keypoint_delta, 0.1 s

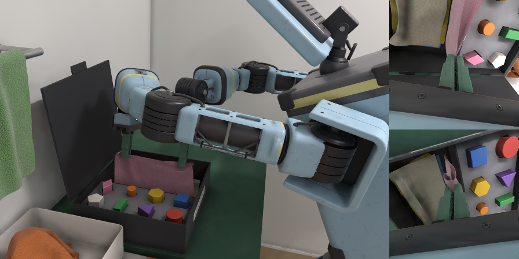R -6 481 859, -7 96 -27, -22 -28 -94, 3. L -175 482 900, -6 96 -27, -20 -28 -94, 2. Base. Camera 629, 2 40 92, 100 -6 0

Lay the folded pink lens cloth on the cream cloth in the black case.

R500510501502502502501499493 L500510500498499494500502502 B500500500
